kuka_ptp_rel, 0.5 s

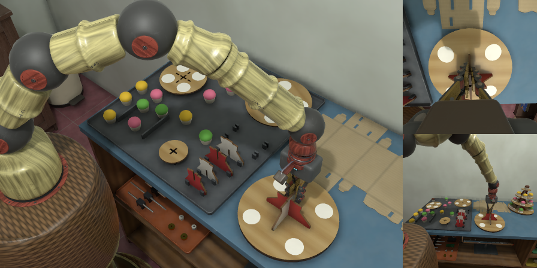R joints 47 39 25 73 0 43 -48, 489 -499 861, -1 0 -100, 2 -100 0, 4. Torso joints 248. Base. Camera -144 -846 1899, 45 50 -74, 68 -73 -7

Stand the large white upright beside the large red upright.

PTP_REL {A1 0.10, A2 0.34, A3 -0.05, A4 -0.30, A5 0.02, A6 0.02, A7 -0.11}
GRIP(0.0)
